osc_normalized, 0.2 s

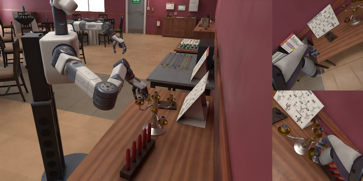R 473 -208 235, 0 0 -100, 96 -30 0, 25, tips 16 25 125, 24 66 125, 6 66 125, -10 43 56, -22 42 51. L 429 400 373, 0 0 -100, -91 42 0, 55, tips 15 -12 125, 24 -82 125, 6 -82 126, -10 -40 66, -21 -39 59. Base. Camera 223 -1291 769, 19 90 -40, 98 -20 2

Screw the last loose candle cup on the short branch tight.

[-0.001, 0.001, -0.002, -0.002, 0.003, 0.589, 0.28, -0.002, -0.031, -0.004, 0.001, 0.022, 0.001, 0.000, 0.031, 0.001, 0.000, 0.000, 0.000, 0.000, 0.000, 0.000, 0.000, 0.000, 0.000, 0.000, 0.000, 0.000, -0.15, 0.000, 0.000, 0.000, 0.000, 0.000, 0.000, 0.000, 0.000, 0.000, 0.000, 0.000, 0.000, 0.000, 0.000, 0.000, 0.000, 0.000, 0.000]
